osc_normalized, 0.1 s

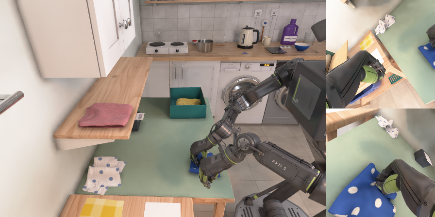R 538 54 837, 2 0 -100, 100 -1 2, 0, tips 15 36 123, 21 48 125, 4 46 125, -13 47 122, -27 49 110. L 520 276 972, 0 1 -100, -100 8 0, 0, tips 15 -42 123, 22 -51 126, 4 -50 125, -13 -51 121, -28 -53 109. Base. Camera 648 851 1625, 6 -86 -51, -100 -5 -3

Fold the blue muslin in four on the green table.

[-0.002, -0.005, 0.028, -0.003, 0.006, -0.002, 1.00, 0.000, 0.000, 0.000, 0.000, 0.000, 0.000, 0.000, 0.000, 0.000, 0.000, 0.000, 0.000, 0.000, 0.000, 0.000, 0.000, 0.000, 0.000, 0.000, 0.000, 0.000, 1.00, 0.000, 0.000, 0.000, 0.000, 0.000, 0.000, 0.000, 0.000, 0.000, 0.000, 0.000, 0.000, 0.000, 0.000, 0.000, 0.000, 0.000, 0.000]
